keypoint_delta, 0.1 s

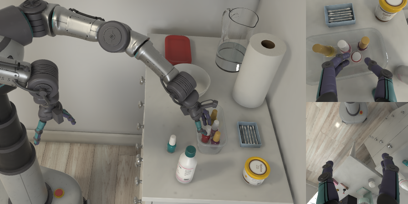R -188 705 528, 0 100 0, 71 0 70, 83, tips 0 -50 96, 8 49 97, -8 49 97. L 214 832 656, 52 84 -13, -25 1 -97, 26, tips 0 19 96, 8 -18 97, -8 -18 97. Camera 899, 5 74 67, 100 -7 0

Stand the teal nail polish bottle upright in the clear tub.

R500500500 L486481497501499497502499506t500502500i500498500m500498500
